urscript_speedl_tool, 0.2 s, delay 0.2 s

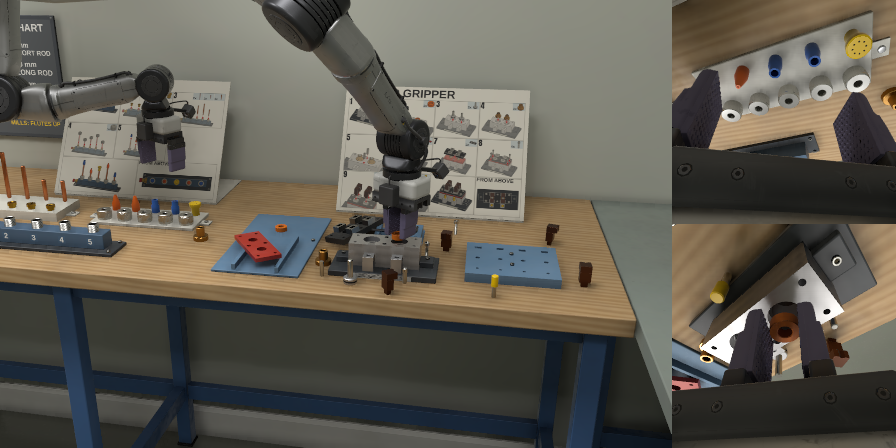R 118 492 1269, 0 100 0, 75 0 -66, 24. L -390 448 1579, 0 100 0, 76 0 -65, 94. Base. Camera 573, 0 36 93, 100 0 0

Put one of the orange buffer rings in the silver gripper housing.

speedl(in_tool([0.004, 0.001, 0.020, 0.00, 0.04, 0.00]), a=5) # right
rq_move(255) # right
speedl(in_tool([0.000, 0.000, 0.000, 0.00, 0.00, 0.00]), a=5) # left
rq_move(0) # left
set_base([0.000, 0.000, 0.00])
